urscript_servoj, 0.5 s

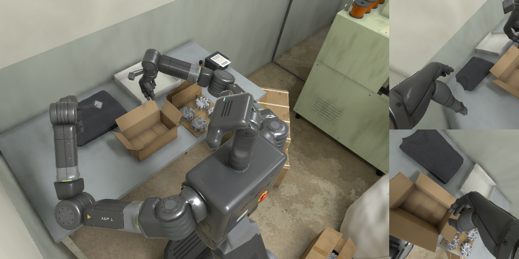R joints 84 16 -69 59 65 -94 38, 590 -113 1072, -40 -3 -91, 92 -1 -40, 12, tips 15 33 125, 25 61 127, 7 60 125, -10 40 64, -22 40 57. L joints 67 38 -29 95 57 -88 13, 573 232 1207, 18 -9 -98, -92 34 -20, 96, tips 15 12 123, 21 -106 124, 4 -106 125, -13 -107 122, -28 -104 102. Torso joints 375. Base. Camera -232 426 2049, 44 -45 -78, -68 -74 5
servoj([1.4675, 0.2826, -1.2007, 1.0266, 1.1287, -1.6412, 0.6558]) # right
rq_move(222) # right
set_thumb([0.015, 0.033, 0.125]) # right
set_index([0.025, 0.061, 0.127]) # right
set_middle([0.007, 0.060, 0.125]) # right
set_ring([-0.010, 0.040, 0.064]) # right
set_little([-0.022, 0.040, 0.057]) # right
servoj([1.1716, 0.6675, -0.5136, 1.6585, 0.9953, -1.5283, 0.2355]) # left
rq_move(0) # left
set_thumb([0.015, 0.012, 0.123]) # left
set_index([0.021, -0.106, 0.124]) # left
set_middle([0.004, -0.106, 0.125]) # left
set_ring([-0.013, -0.107, 0.122]) # left
set_little([-0.028, -0.104, 0.102]) # left
set_torso([0.375])
set_base([0.000, 0.000, 0.0000])

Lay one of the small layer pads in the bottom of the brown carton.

servoj([1.3805, 0.5710, -1.2206, 1.2211, 0.9645, -1.3742, 0.5410]) # right
rq_move(205) # right
set_thumb([0.015, 0.030, 0.125]) # right
set_index([0.024, 0.064, 0.126]) # right
set_middle([0.007, 0.063, 0.125]) # right
set_ring([-0.010, 0.040, 0.066]) # right
set_little([-0.022, 0.040, 0.058]) # right
servoj([1.1691, 0.6685, -0.5133, 1.6587, 0.9953, -1.5267, 0.2344]) # left
set_base([0.000, 0.000, -0.0001])
